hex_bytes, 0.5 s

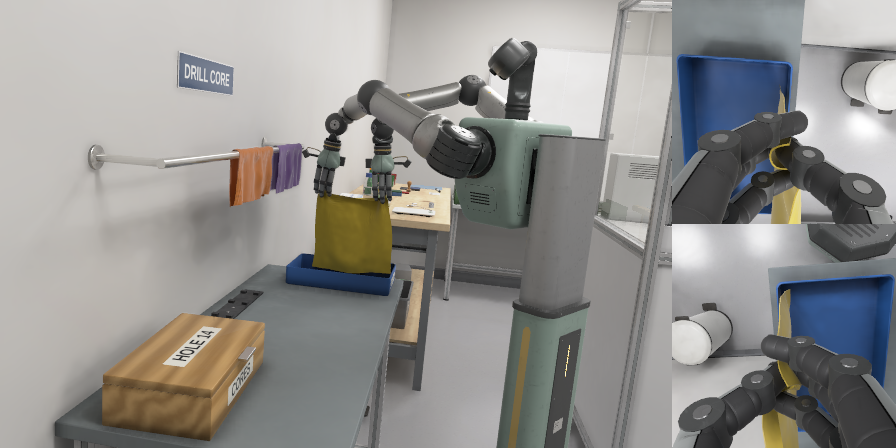R 177 244 1981, 10 99 3, -18 5 -98, 0, tips 0 -4 144, 23 -6 143, 0 9 150, -23 -4 143. L -27 243 2021, -12 99 6, 20 -4 98, 0, tips 0 3 144, 23 6 143, 0 -11 149, -23 5 143. Base. Camera 534, 1 17 98, 100 -7 0

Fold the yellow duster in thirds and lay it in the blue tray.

7C37E77AC7F77E77FFFFF80080080080080080080080080080080080084780B7D2800800800FF1800800800800800800800800800800800800800800800
